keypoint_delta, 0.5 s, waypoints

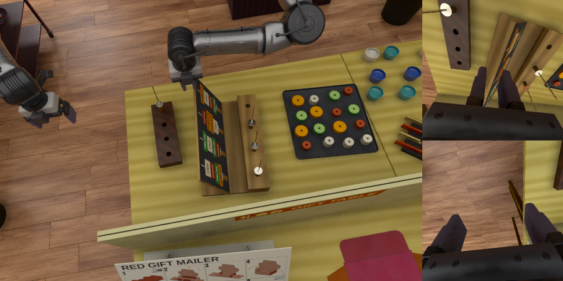R -519 760 428, 0 100 0, 99 0 15, 94. L -115 779 557, 0 100 0, 99 0 15, 22. Base. Camera 1047, -5 91 41, 100 5 0

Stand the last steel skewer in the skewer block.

R500500500500500500500500500 L371517534500499499500499499 B500500500
